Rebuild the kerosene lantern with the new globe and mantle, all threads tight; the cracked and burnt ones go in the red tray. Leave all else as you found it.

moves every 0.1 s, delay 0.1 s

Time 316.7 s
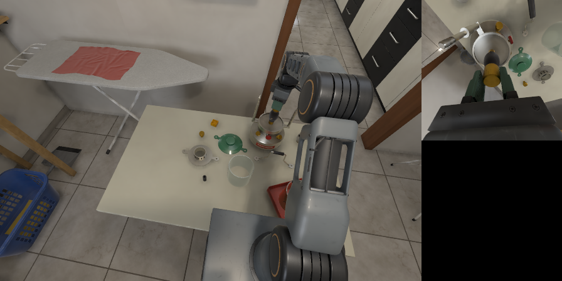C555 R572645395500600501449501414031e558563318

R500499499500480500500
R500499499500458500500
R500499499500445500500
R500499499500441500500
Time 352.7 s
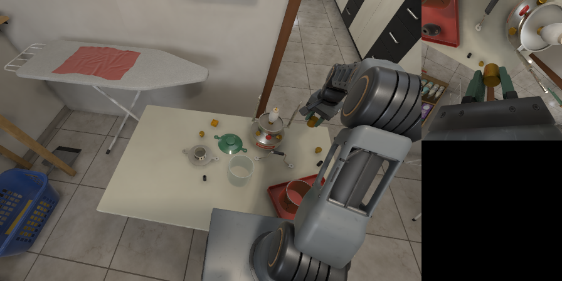C555 R599640373500600501437500577031e569552304

R470471525500491500500
R467480527500491501500
R466489528500490501500
R465499529500489500500
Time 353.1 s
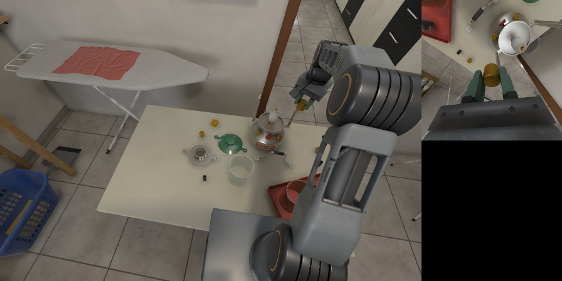C555 R586629383500600501427500568031e564552306

R466508528500489500500
R473516522500489500500
R481521515500491500500
R491520507
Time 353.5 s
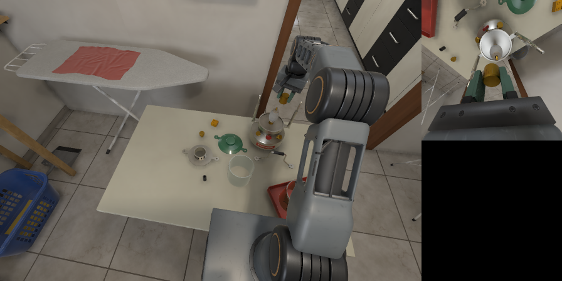C555 R574633394500600500417500555031e559558313

R497516503501498500500
R500511500
R500507500
hold
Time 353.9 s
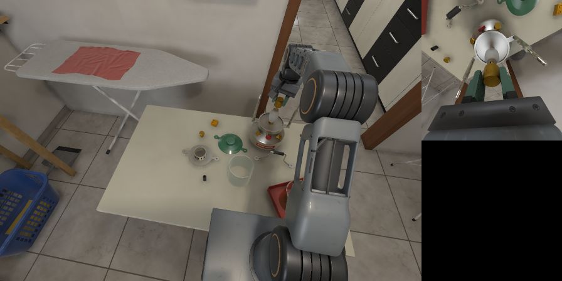C555 R572639395500600501415500553031e558561316

hold
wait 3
R500501500
R500502500
R500504500
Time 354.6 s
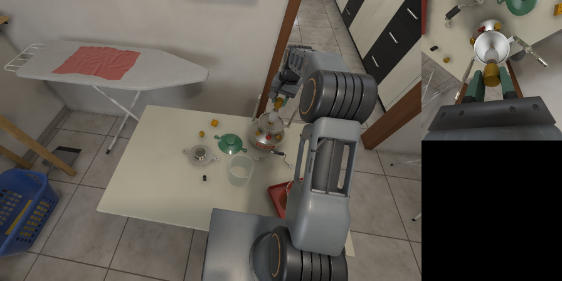C555 R572640395500600501415500553031e558561317

R501505500
R501505500
R500505500
R500505499
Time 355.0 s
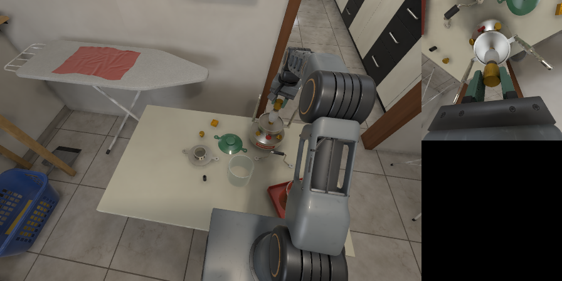C555 R572642395500600501415500553031e558562317

R500505499
R500505500
R500505500
R500505500
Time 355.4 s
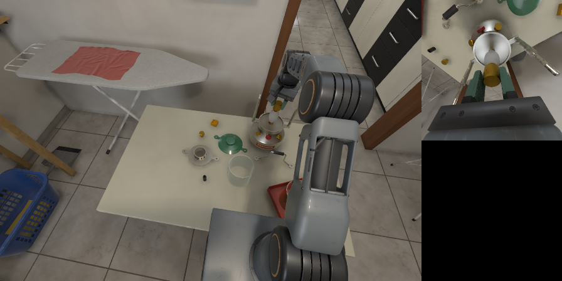C555 R572644395500600501415500553031e558563318

R500505500
R500500500
hold
hold
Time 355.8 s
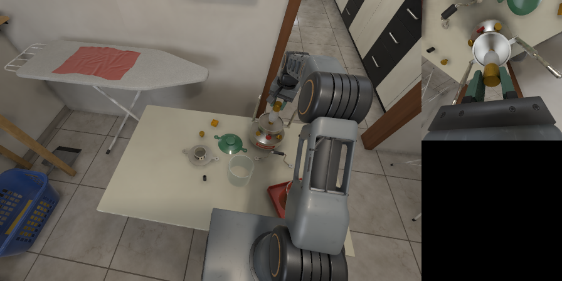C555 R572645395500600501415500553031e558563318

hold
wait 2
R500500499500524500500
R500500499500547500500
R500501499500557500500
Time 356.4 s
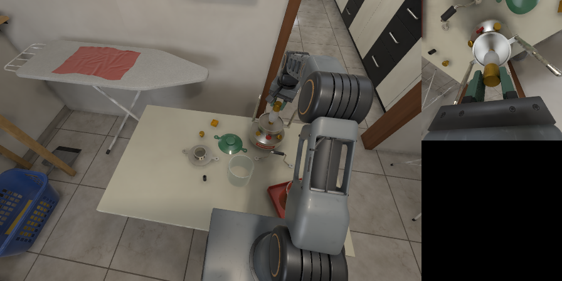C555 R572645395500600501422500563031e558563318

R500501500500559500500
R500501500500558500500
R500501500500558500500
R500501500500558500500
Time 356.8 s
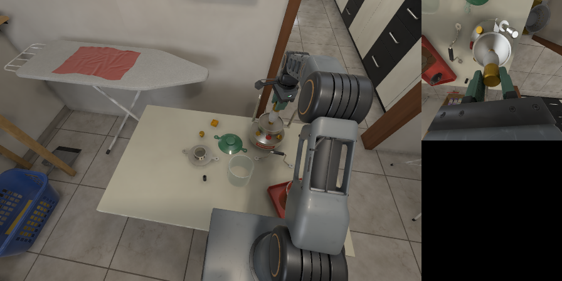C555 R572645395500600501495499600031e558563318

R500501500500558500500
R500501500500559500500
R500501500500559500500
R500501500500558500500
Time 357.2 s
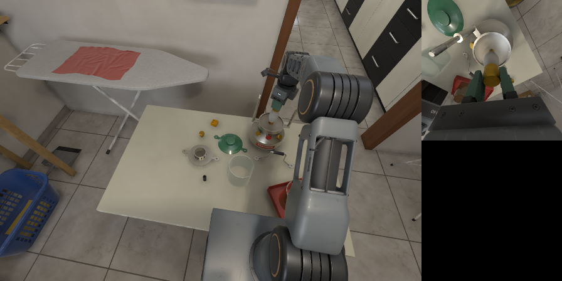C555 R572645395500600501572499570031e558563318

R500501500500558500500
R500501500500559500500
R500501500500559500500
R500501500500558500500
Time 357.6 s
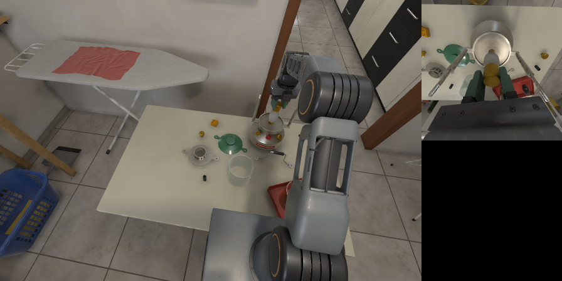C555 R572645395500600501600500492031e559563318

R500501500500555500500
R500501500500543500500
R500501500500529500500
R501501500500521500500
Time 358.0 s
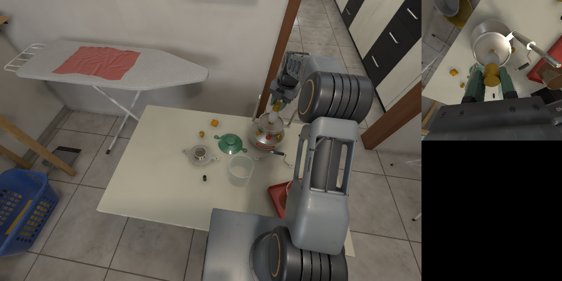C555 R572645395500600501567501426031e558563318

R501501500500519500500
R501501500500519500500
R501501500500522500500
R501501500500535500500
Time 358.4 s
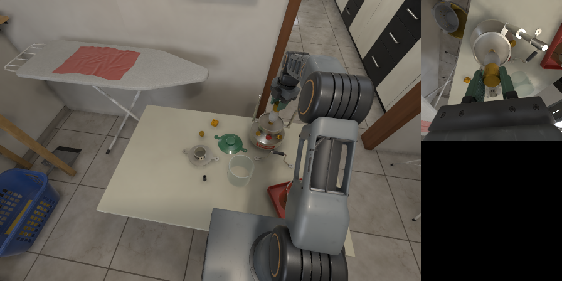C555 R572645395500600501542501409031e559563318

R501501500500549500500
R501501500499556500500
R501501500499559500500
R501501500500559499500
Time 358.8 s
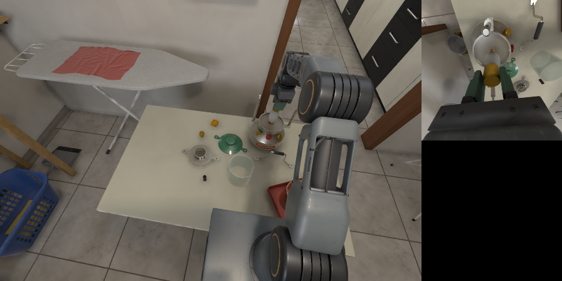C555 R572645395500600501480501402031e559563318

R501501500500558499500
R501501500499559500500
R501501500500554500500
R501501500500535500500
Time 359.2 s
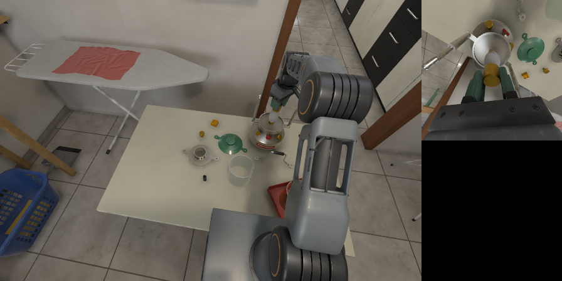C555 R572645395500600501413500450031e559563318

hold
R500501500500502500500
hold
R500500500
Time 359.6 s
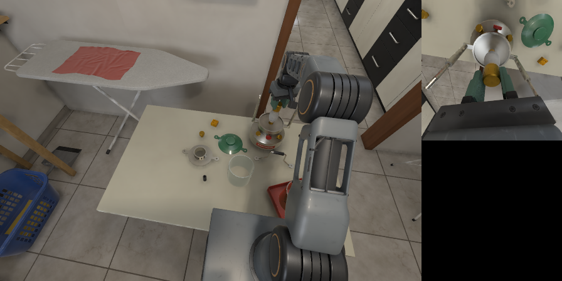C555 R572645395500600501402500480031e559563318

hold
hold
hold
R501500500500500500510
R501500500500500500507
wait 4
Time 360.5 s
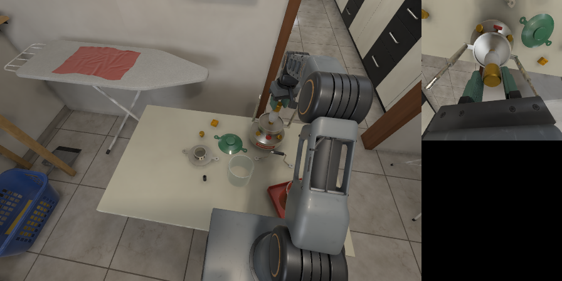C555 R572645395500600501402500479038e558563318

R499500500500499500500
R499500500500482500500
R500500500500460500500
R500500499500447500500
R500500499500444500500
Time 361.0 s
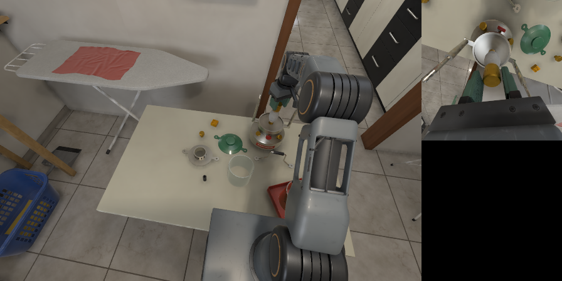C555 R572645395500600501411500454038e558563318

R500500500500444500500
R500500500500444500500
R500500500500444500500
R500500500500444500500
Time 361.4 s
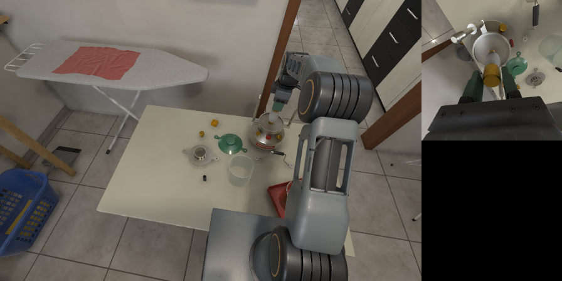C555 R572645395500600501473501404038e558563318

R501500500500444500500
R501500500500444500500
R500500500500444500500
R500500500500444500500
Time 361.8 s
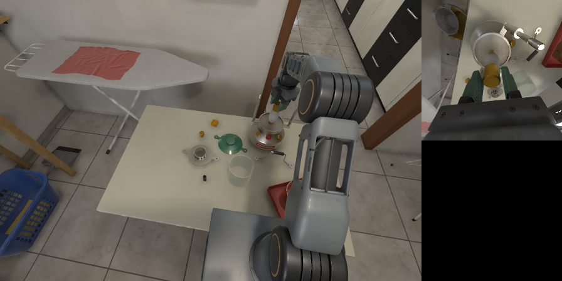C555 R572645395500600501551501414038e558563318

R500500500499444500500
R500500500499444500500
R500500500500444500500
R500500500501444500500
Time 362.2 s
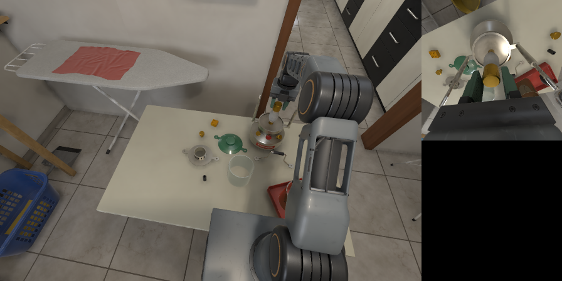C555 R572645395500600500598500479038e559563318

R500499500500444500500
R500499500500445500500
R500500500500444500500
R500500499500444500500
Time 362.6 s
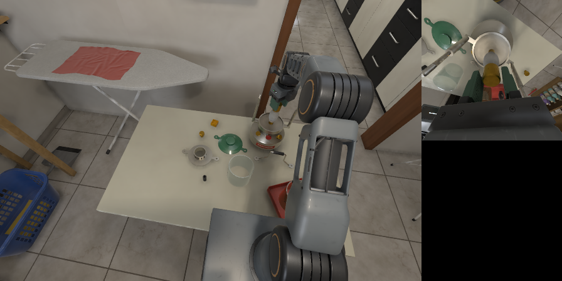C555 R572645395500600501583500556038e559563318

R500500500500444500500
R500500500500445500462
R500500500500462500500
R500500500500484500500
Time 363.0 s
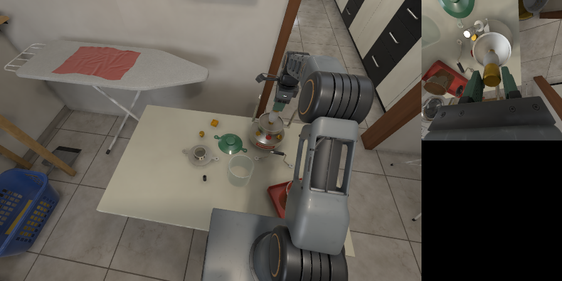C555 R572645395500600501516499599038e559563318

hold
hold
hold
R500500499500502500500
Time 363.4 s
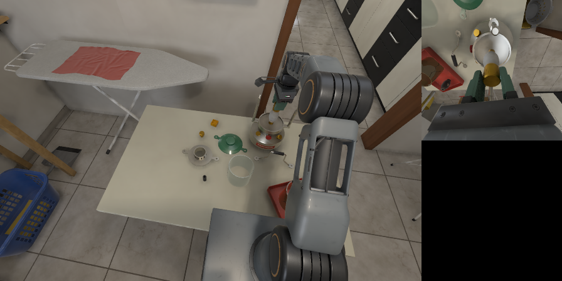C555 R572645395500600501502499600031e559563318

R500500499500518500500
R500500499500540500500
R500500499500553500500
R500500500500556500500
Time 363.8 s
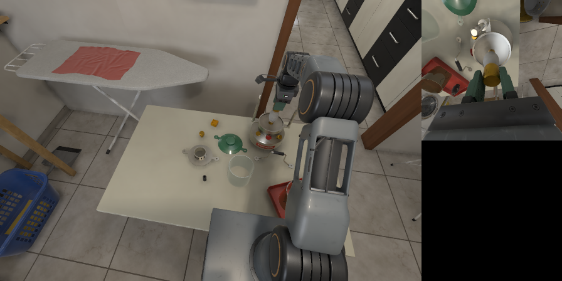C555 R572645395500600501528499596031e559563318

R500500500500556500500
R500500500500556500500
R500500500500556500500
R500500500500556500500
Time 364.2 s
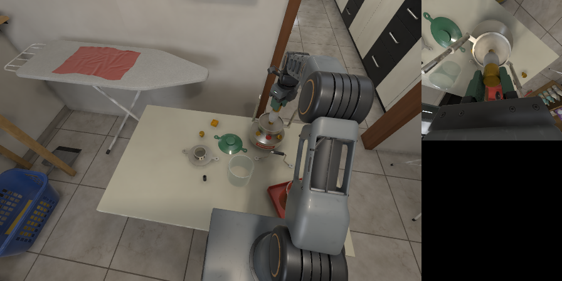C555 R572645395500600501589500545031e559563318

R500500500500556500500
R501500500500556500500
R501500500500556500500
R501500500500556500500
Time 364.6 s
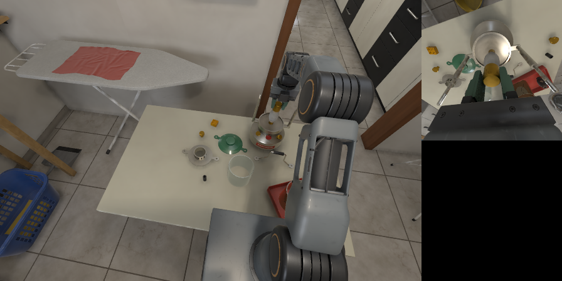C555 R572645395500600501594500466031e558563318

R501500500500556500500
R501500500500557500500
R501500500500556500500
R501500500500556500500
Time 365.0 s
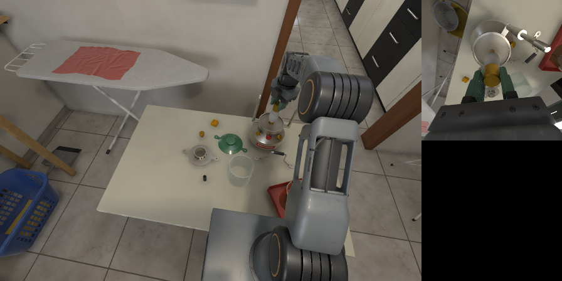C555 R572645395500600501540501408031e559563318

R501500499500556500500
R501500499500557500500
R501500499500556500500
R501500499500556500500
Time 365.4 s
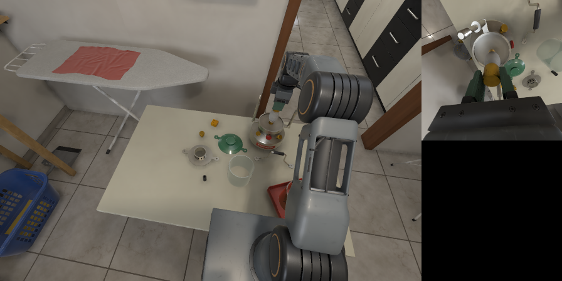C555 R572645395500600501460501408031e558563318

R501500499500556500500
R501500499500555500500
R501500499500539500500
R501500499500516500500
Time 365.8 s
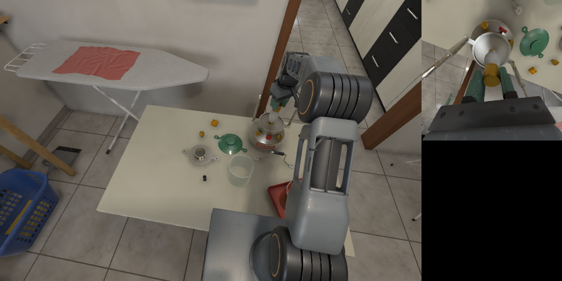C555 R572645395500600501406500466031e559563318

R501500499500503500500
hold
R501500499500500500510
R501500499500500500507
hold
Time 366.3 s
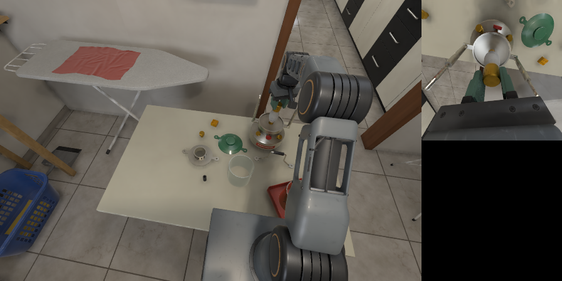C555 R572645395500600501402500480031e559563318

hold
hold
hold
R500500500500498500500
R500500500500481500500
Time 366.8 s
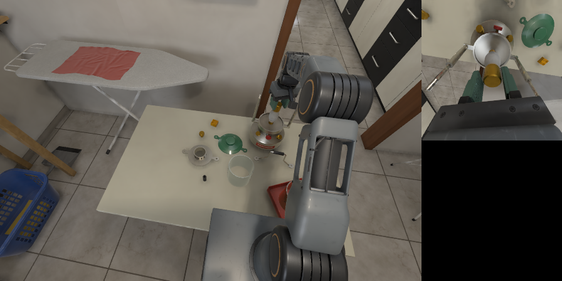C555 R572645395500600501402500480038e559563318

R500500500500460500500
R500500500500448500500
R500500500500444500500
R500500500500444500500
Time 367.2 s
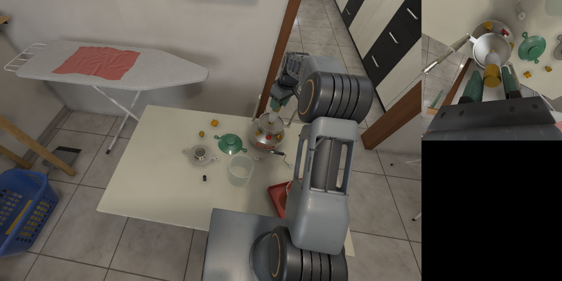C555 R572645395500600501422501437038e559563318

R500500500500444500500
R500500500500444500500
R500500500500443500500
R500500500500444500500
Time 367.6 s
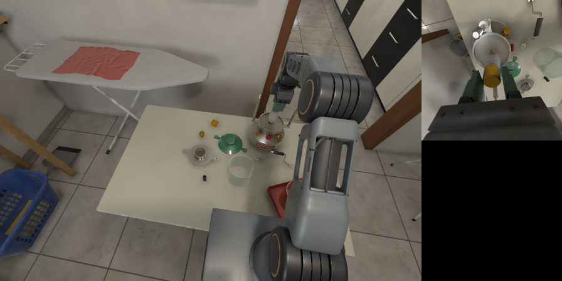C555 R572645395500600501493501400038e558563318

R500500500500444500500
R500500500499444500500
R500500500499444500500
R500500500500444500500
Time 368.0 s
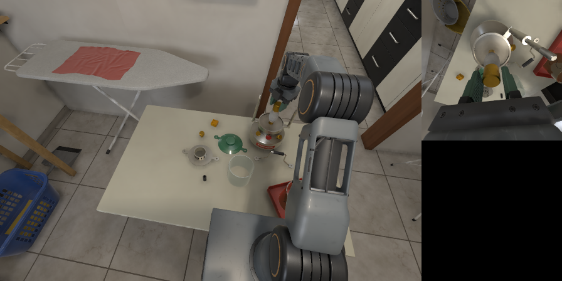C555 R572645395500600501568500426038e558563318

R500499500500444500500
R500499500500444500500
R500500500500444500500
R500501500500444500500
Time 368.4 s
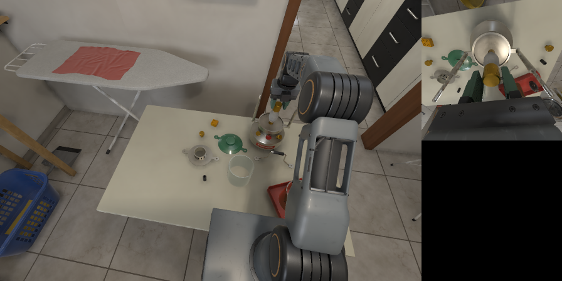C555 R572645395500600501600500499038e558563318

R500500500500444500500
R500500500500444500500
R500500500500444500500
R500500499500444500500
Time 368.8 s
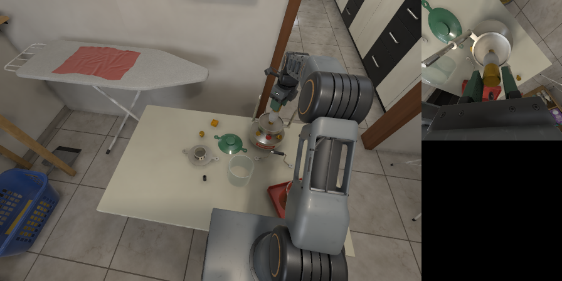C555 R572645395500600501569499572038e559563318

R500500500500445500462
R500500500500463500500
R500500500500484500500
hold
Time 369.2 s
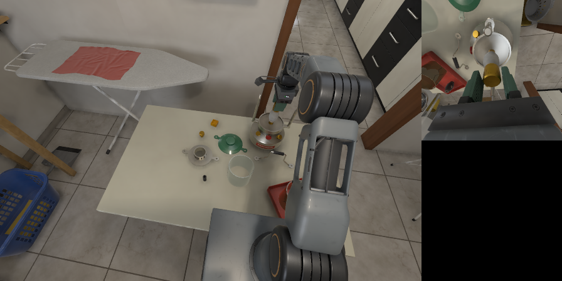C555 R572645395500600501505499600035e559563318

R500499499500502500500
R500499499500519500500
R500499499500540500500
R500499499500553500500
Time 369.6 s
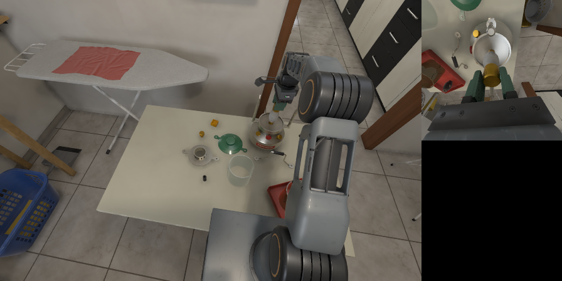C555 R572645395500600501512499599031e559563318

R500500499500556500500
R500500500500556500500
R500500500500555500500
R500500500500556500500
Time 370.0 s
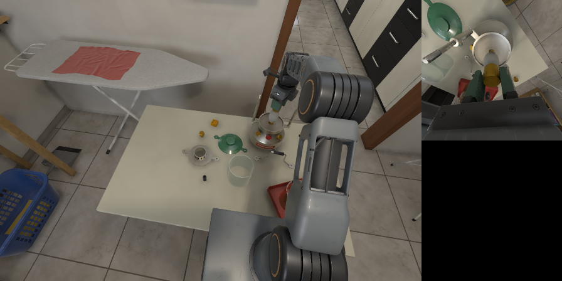C555 R572645395500600501578499562031e558563318

R500499500500556500500
R500499500500556500500
R501500500500556500500
R501500500500556500500
